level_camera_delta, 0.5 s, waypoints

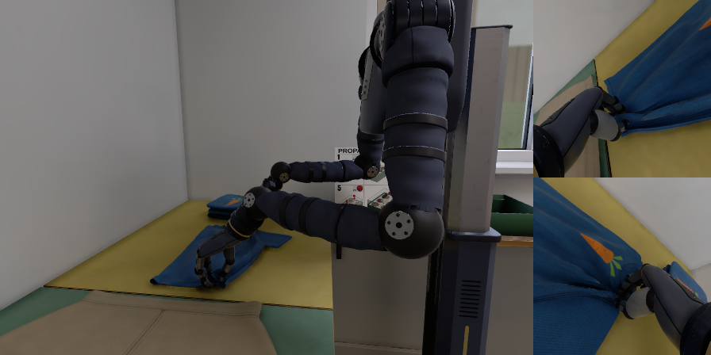R -61 368 1069, 0 100 -1, -98 0 18, 2, tips 16 37 123, 21 54 124, 4 55 124, -13 51 122, -28 53 109. L -125 368 718, -3 100 1, 98 3 -18, 1, tips 16 -40 122, 21 -56 124, 4 -57 124, -12 -54 121, -27 -56 109. Base. Camera 1183, 0 17 98, 100 2 0

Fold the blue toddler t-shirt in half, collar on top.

R498504502500500499498t503529486i499484493m501492496r500499500l500498500 L498504500499500499499t503473487i499514494m501508497r500500500l500500500 B500500500
